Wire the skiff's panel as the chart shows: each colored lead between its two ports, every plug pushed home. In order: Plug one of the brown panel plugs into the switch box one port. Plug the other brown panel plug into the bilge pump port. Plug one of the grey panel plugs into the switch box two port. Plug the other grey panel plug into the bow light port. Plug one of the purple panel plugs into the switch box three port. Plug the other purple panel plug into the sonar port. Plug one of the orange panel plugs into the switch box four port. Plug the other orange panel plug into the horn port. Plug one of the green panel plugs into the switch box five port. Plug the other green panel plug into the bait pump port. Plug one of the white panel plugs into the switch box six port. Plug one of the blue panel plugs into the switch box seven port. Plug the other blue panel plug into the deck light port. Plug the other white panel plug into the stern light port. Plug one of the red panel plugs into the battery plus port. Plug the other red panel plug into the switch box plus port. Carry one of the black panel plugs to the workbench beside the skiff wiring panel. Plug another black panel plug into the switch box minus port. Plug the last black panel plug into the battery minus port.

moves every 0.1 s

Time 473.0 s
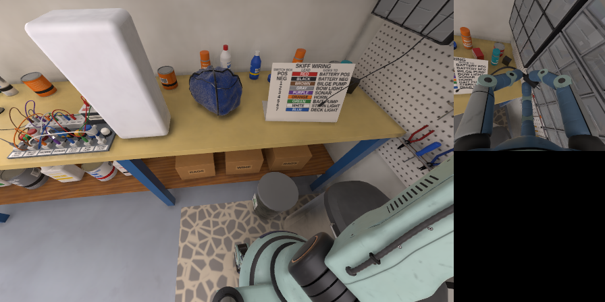C555 R671493372545540580588495452014t500478647i512501644m488501644e590520278 E495555

R486457470499499488500
R486460469499500489500
R487464468499501490500
R485467466499502491500
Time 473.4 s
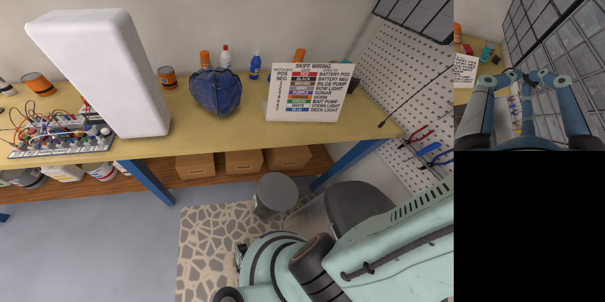C555 R665476358552534579586480452014t500478647i512501644m488501644e582513270 E495555

R485470464498503492500
R484472462498504493500
R484475461498504493500
R484476460498505493500
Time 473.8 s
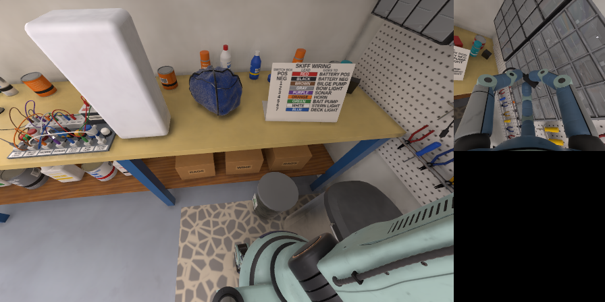C555 R659464341560529575580469448014t500478647i512501644m488501644e571508261 E495555

R484478459498505494500
R485480461498505495500
R486483463499506495500
R487485468499505495500
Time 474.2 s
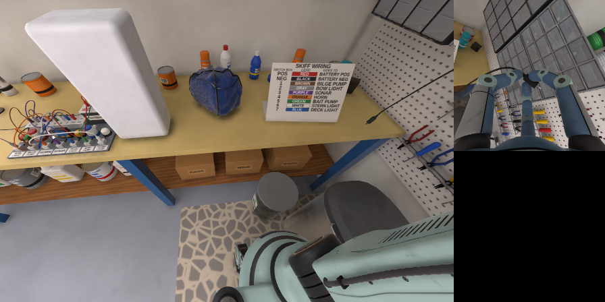C555 R652456324567525569573462443014t500478647i512501644m488501644e560505254 E495555

R488487473499505496500
R492490479499504497500
R494493484499503498500
R497495488499502499500
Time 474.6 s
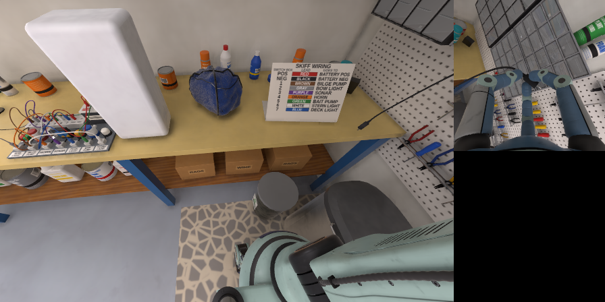C555 R649451316572523566568458440014t500478647i512501644m488501644e554504251 E495555

R497496492499502499500
hold
hold
hold
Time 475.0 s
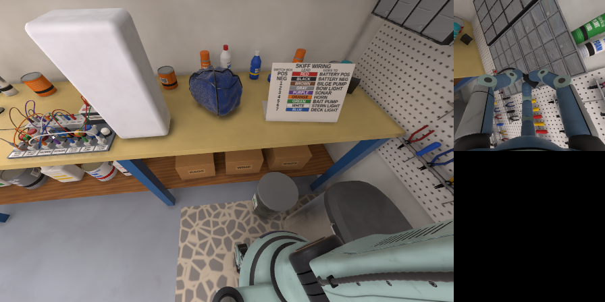C555 R648451314573523565567457439014t500478647i512501644m488501644e553504250 E495555

hold
hold
hold
hold
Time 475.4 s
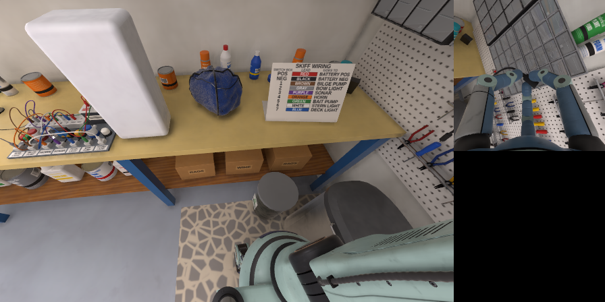C555 R648451314573523564567457439014t500478647i512501644m488501644e553504250 E495555

hold
hold
hold
hold
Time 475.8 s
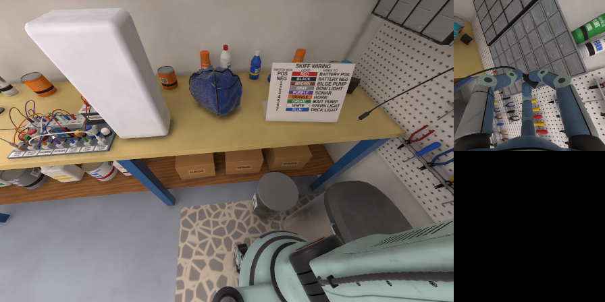C555 R648451314573523565567457439014t500478647i512501644m488501644e553504250 E495555

hold
B500501500
B501502500
B501504500
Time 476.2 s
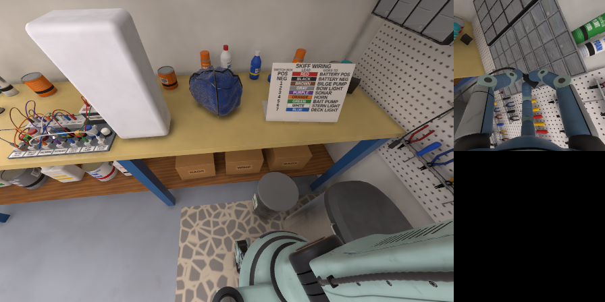C555 R648451314573523565567457439014t500478647i512501644m488501644e553504250 E495555

B501505500
B501506500
B502507500
B502509500
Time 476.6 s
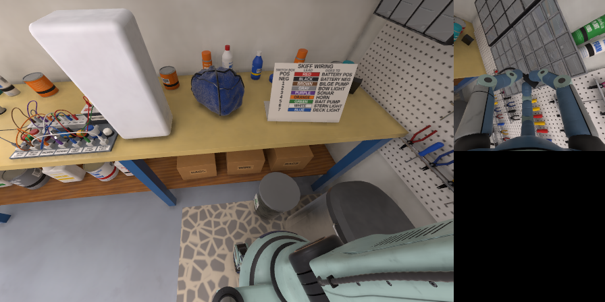C555 R648451314573523565567457439014t500478647i512501644m488501644e553504250 E495555

B502510500
B503511500
B503513501
B503514501
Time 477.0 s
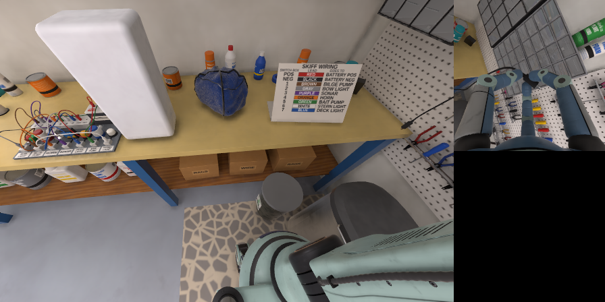C555 R648451314573523565567457439014t500478647i512501644m488501644e553504250 E495555

B504515500
B504516500
B504517500
B504519500
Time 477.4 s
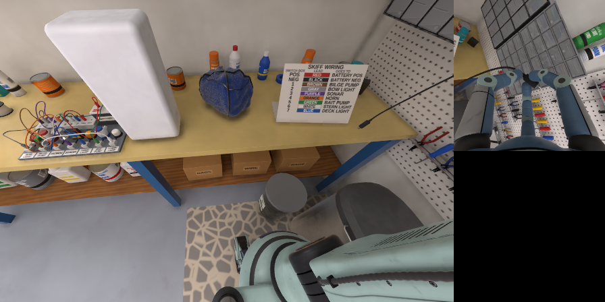C555 R648451314573523565567457439014t500478647i512501644m488501644e554504250 E495555

B505520500
B505521501
B505522501
B506523501
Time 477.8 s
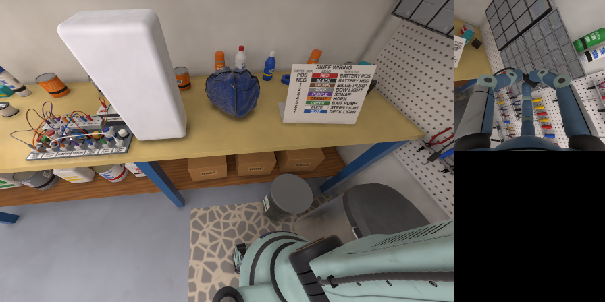C555 R648451314573523565567457439014t500478647i512501644m488501644e554504250 E495555

B506524500
B506525500
B506526500
B506527501
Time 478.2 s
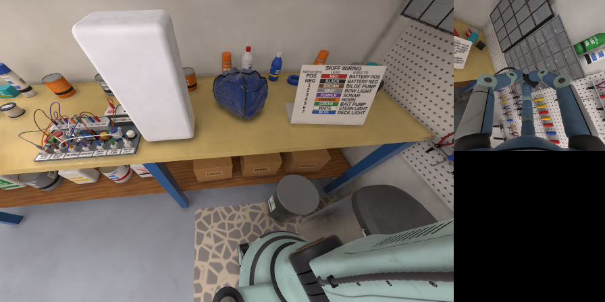C555 R648451314573523565567457439014t500478647i512501644m488501644e554504250 E495555

B507528501
B507529501
B507530500
B507531500
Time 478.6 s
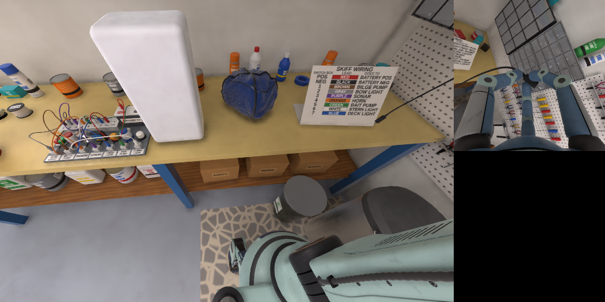C555 R648451314573523565567457439014t500478647i512501644m488501644e554504250 E495555

B508532500
B508532501
B508533501
B508534501
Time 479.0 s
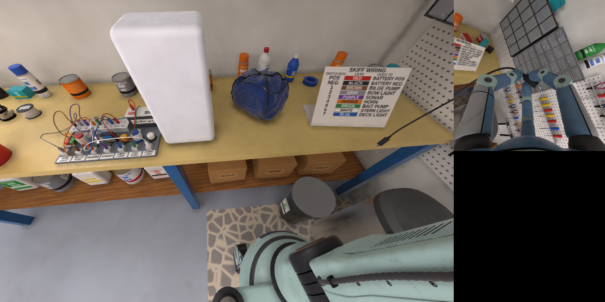C555 R648451314573523565567457439014t500478647i512501644m488501644e555504250 E495555

B508534501
B508535500
B509536500
B509537501
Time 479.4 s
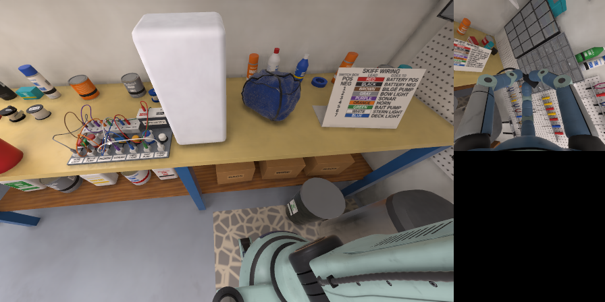C555 R648451314573523565567457439014t500478647i512501644m488501644e555504250 E495555

B509538501
B509538501
B509538501
B509538501
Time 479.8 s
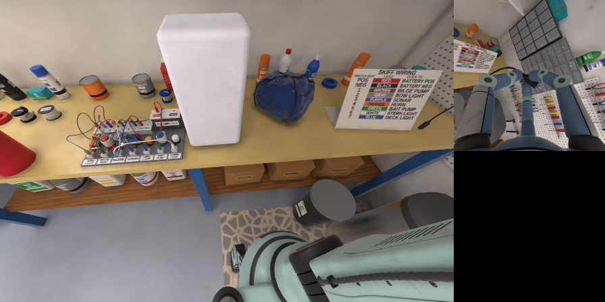C555 R648451314573523565567457439014t500478647i512501644m488501644e555504250 E495555

B509539500
B510540500
B510540501
B510540501
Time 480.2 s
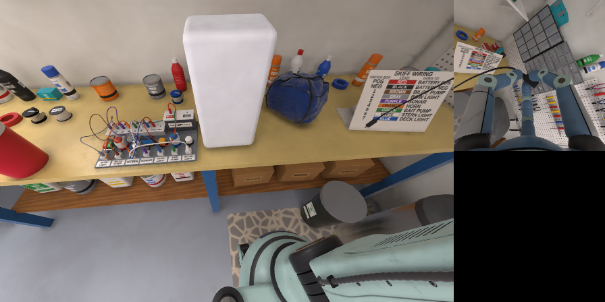C555 R648451314573523565567457439014t500478647i512501644m488501644e555504250 E495555

B510540501
B510541501
B509541501
B509541500
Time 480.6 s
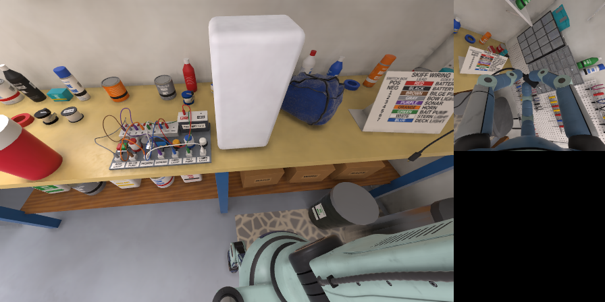C555 R648451314573523565567457439014t500478647i512501644m488501644e555504250 E495555

B510542500
B510541501
B510541501
B510541501
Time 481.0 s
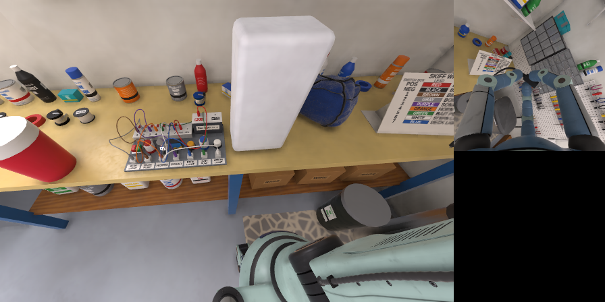C555 R648451314573523564567457439014t500478647i512501644m488501644e555504250 E495555

B510542501
B510541501
B510541501
B510541500
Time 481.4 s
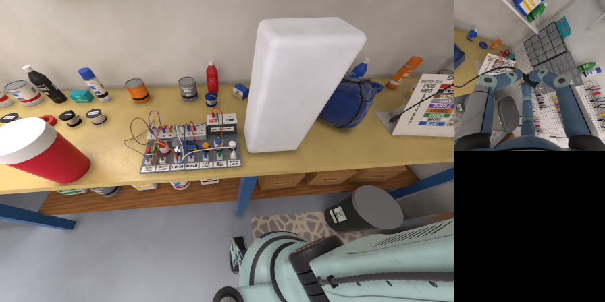C555 R648451314573523565567457439014t500478647i512501644m488501644e555504250 E495555

B510541500
B510541501
B509540501
B509540501
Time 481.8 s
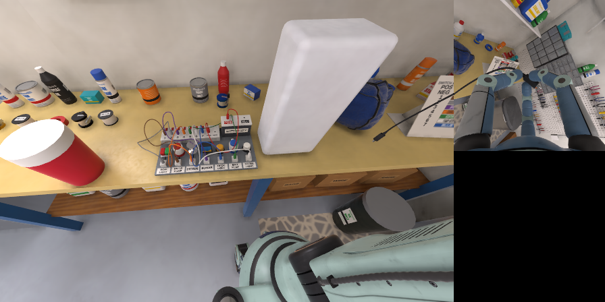C555 R648451314573523565567457439014t500478647i512501644m488501644e555504250 E495555

B510540501
B510540501
B509539500
B509538500
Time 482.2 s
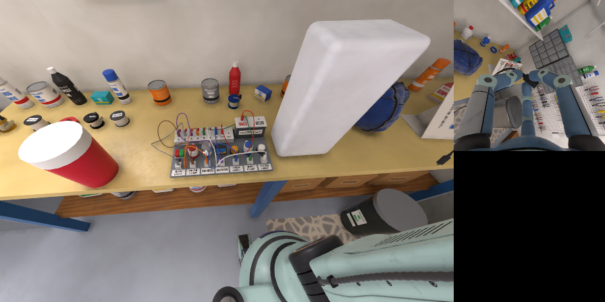C555 R648451314573523564567457439014t500478647i512501644m488501644e555504250 E495555

B509538501
B509537501
B509537501
B509536501
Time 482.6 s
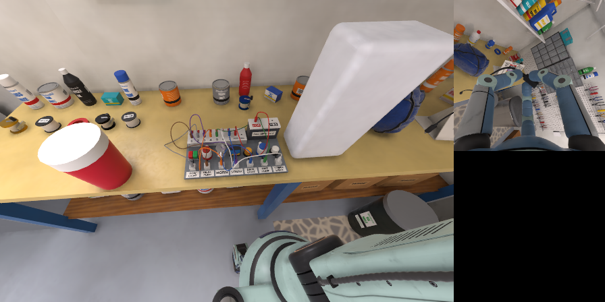C555 R648451314573523565567457439014t500478647i512501644m488501644e555504250 E495555

B508535501
B508534500
B508534500
B508533501
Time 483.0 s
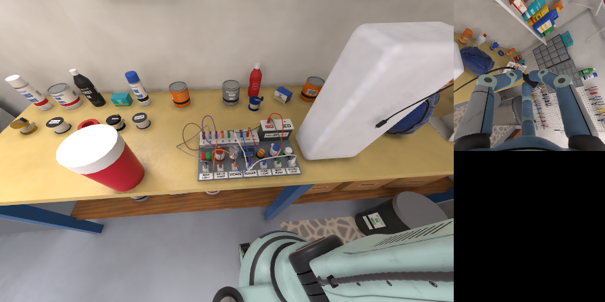C555 R648451314573523565567457439014t500478647i512501644m488501644e555504250 E495555

B508532501
B508532500
B507531500
B507529501
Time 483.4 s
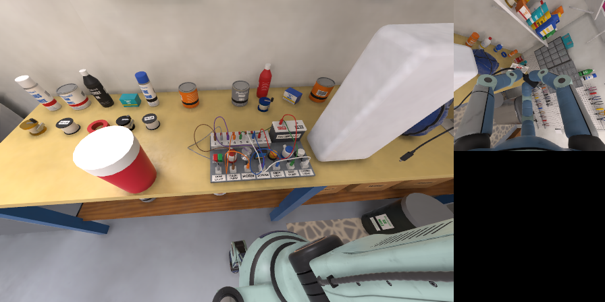C555 R648451314573523565567457439014t500478647i512501644m488501644e555504250 E495555

B507528501
B507528500
B506527500
B506526501
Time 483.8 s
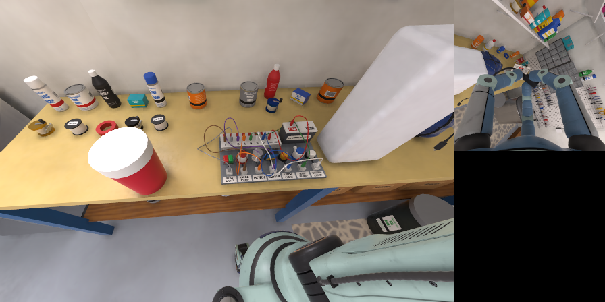C555 R648451314573523565567457439014t500478647i512501644m488501644e554504250 E495555

B506525501
B506524500
B505523500
B505521500
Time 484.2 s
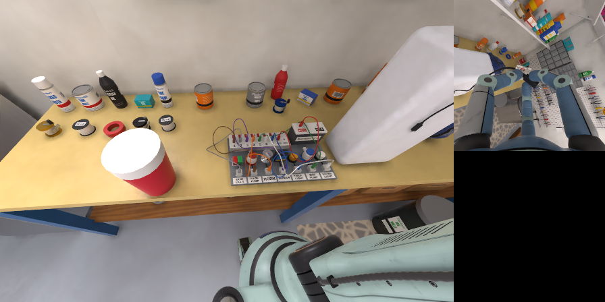C555 R648451314573523564567457439014t500478647i512501644m488501644e554504250 E495555

B505520501
B505520501
B504519500
B504517500
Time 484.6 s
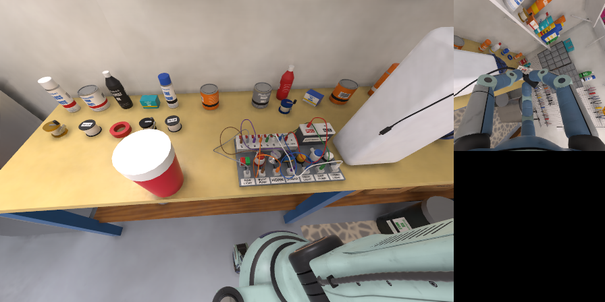C555 R648451314573523565567457439014t500478647i512501644m488501644e554504250 E495555

B504515500
B504515500
B503514500
B503512501
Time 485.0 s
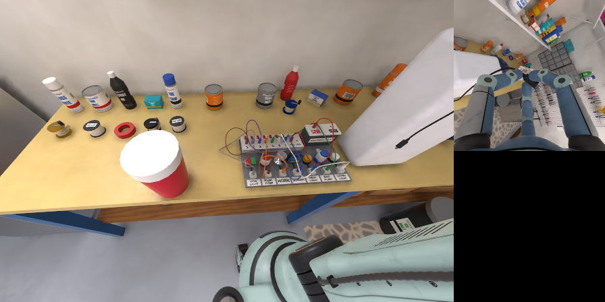C555 R648451314573523565567457439014t500478647i512501644m488501644e554504250 E495555

B503511501
B502510500
B502509500
B502507500
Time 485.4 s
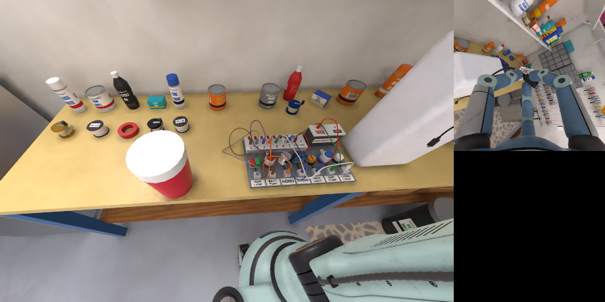C555 R648451314573523564567457439014t500478647i512501644m488501644e553504250 E495555

B501506500
B501504500
B501503500
hold
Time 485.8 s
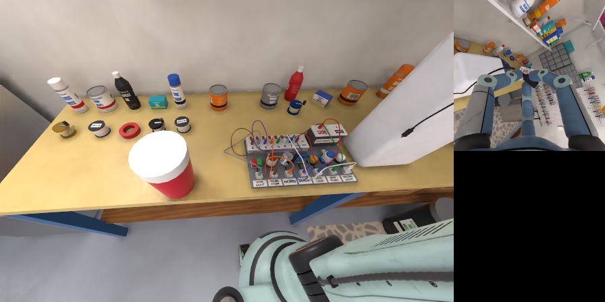C555 R648451314573523565567457439014t500478647i512501644m488501644e553504250 E495555

B500501500
hold
hold
hold
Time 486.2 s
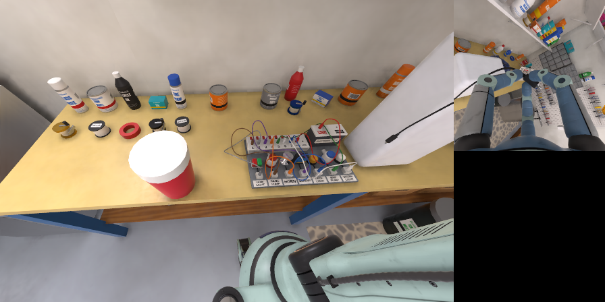C555 R648451314573523565567457439014t500478647i512501644m488501644e553504250 E495555

hold
hold
hold
hold
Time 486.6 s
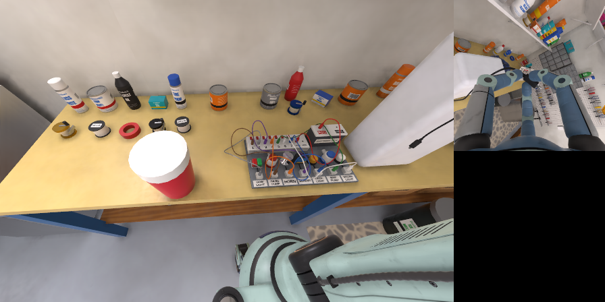C555 R648451314573523565567457439014t500478647i512501644m488501644e553504250 E495555

hold
hold
hold
hold
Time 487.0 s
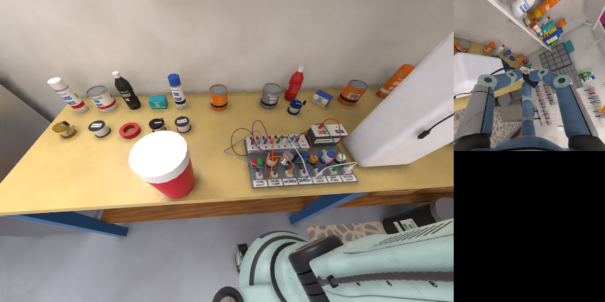C555 R648451314573523564567457439014t500478647i512501644m488501644e553504250 E495555

hold
hold
hold
hold
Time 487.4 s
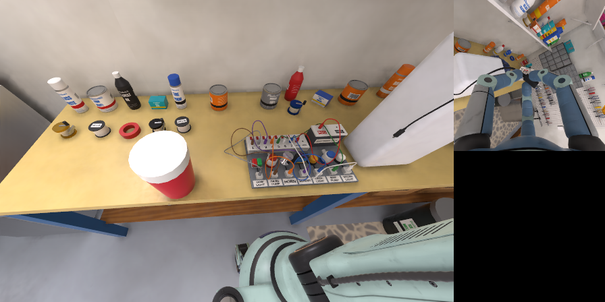C555 R648451314573523565567457439014t500478647i512501644m488501644e553504250 E495555

hold
hold
hold
hold
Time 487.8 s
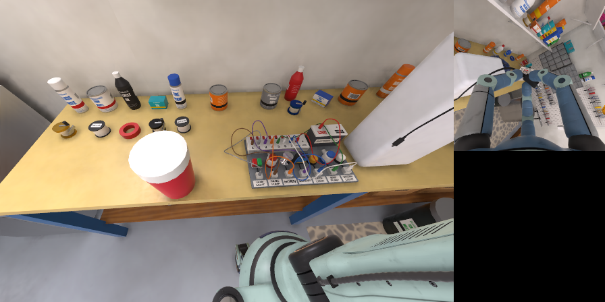C555 R648451314573523565567457439014t500478647i512501644m488501644e553504250 E495555

hold
hold
hold
hold
